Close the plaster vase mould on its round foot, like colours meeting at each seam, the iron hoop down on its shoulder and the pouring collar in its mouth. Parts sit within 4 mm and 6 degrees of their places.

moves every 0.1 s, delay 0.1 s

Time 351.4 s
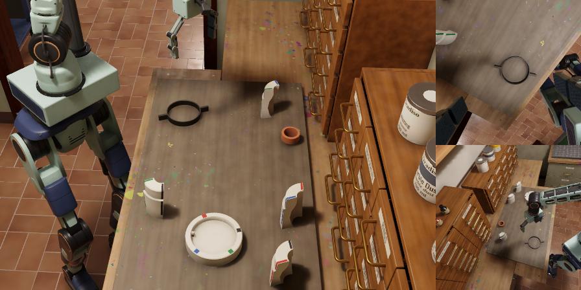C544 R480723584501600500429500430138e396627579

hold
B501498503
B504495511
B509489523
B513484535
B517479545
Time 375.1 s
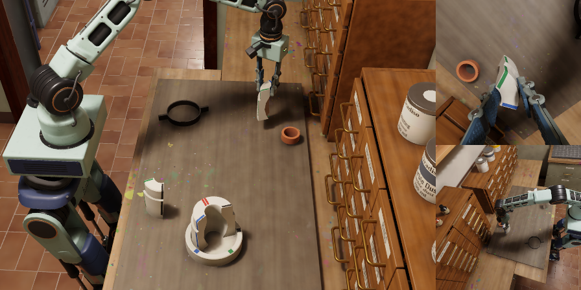C544 R535754575501600500412501547033e451660563

R484486452500477501500
R484486451499477501500
R484486452499477501500
R483486452500476501500
R483486451500476500500
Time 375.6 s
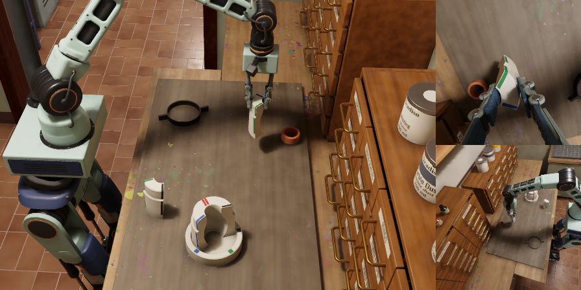C544 R525746546500600500400500501033e442644545

R483486451500476500500
R484486452500477501500
R485487452499477501500
R484487452499477501500
R483486453500477500500
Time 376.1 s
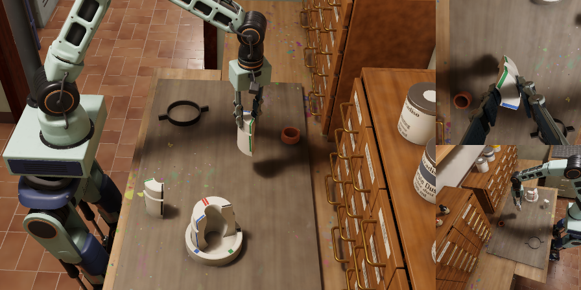C544 R516739519500600500409500458033e435636532

R483486452500476500500
R484487451500476501500
R484489451499477501500
R484491451499477500500
R483492452500477500500
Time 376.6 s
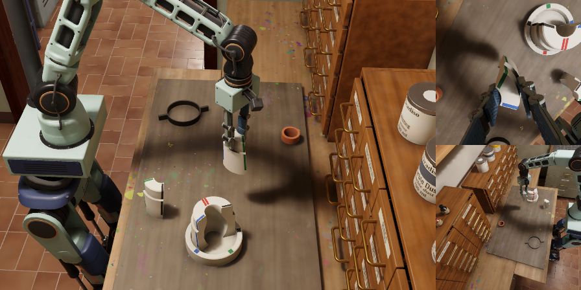C544 R508733495500600500433500426033e431634523

R483493450500476500500
R484496450499477500500
R484498450499480500500
R484499450499484500500
R484500452500489500500
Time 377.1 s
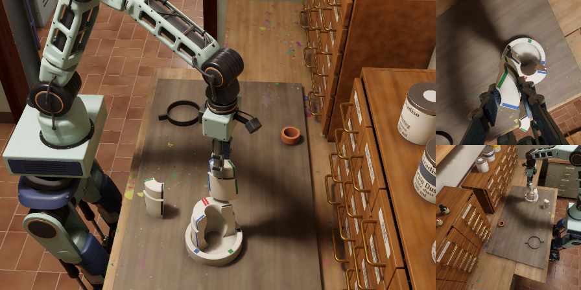C544 R498730465500600500472500404033e430634512

R486501460500494500500
R490503470499498500500
R495502485
hold
R500499500
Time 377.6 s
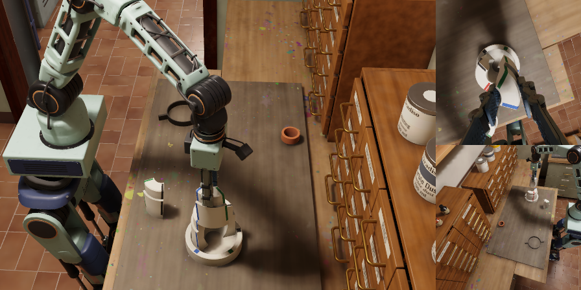C544 R493731450500600500479500402033e431636506

hold
R500501500
R500511502
R501522503500499500500e508503501
R501531502e511505500
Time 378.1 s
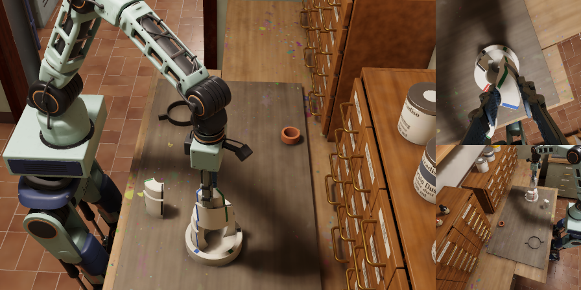C544 R493735450500600500479500402033e433636507

R500536502e512507497
R499538501e513509495
R500536501
R500530501
R499523500
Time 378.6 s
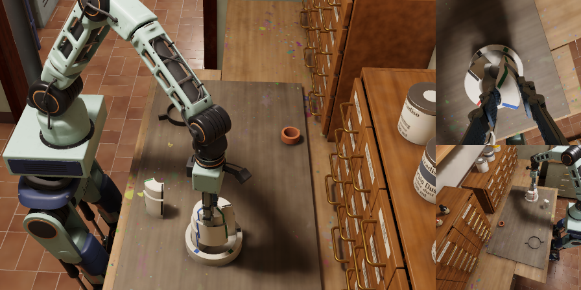C544 R493754451500600500480500402033e440641504

R500514500
R500510500
R500508500
R499507500
R499504500
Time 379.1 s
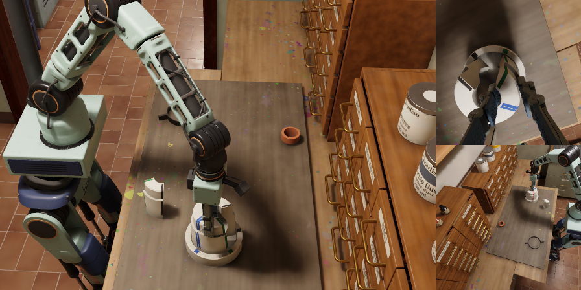C544 R494762450500600500480500402033e442643503

hold
hold
R500500500500500500500
hold
hold
hold
R500499500
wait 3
R500500500500500500515
hold
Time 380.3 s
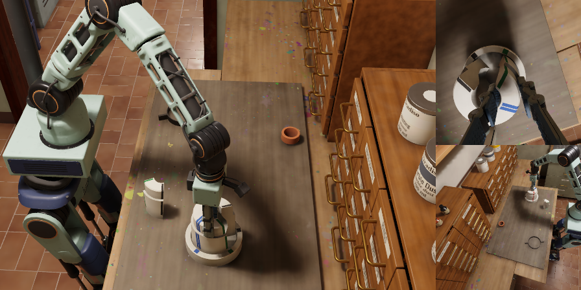C544 R494762450501600500480500402033e442643503

hold
hold
R500497500
R499486500
R496476504500501500524
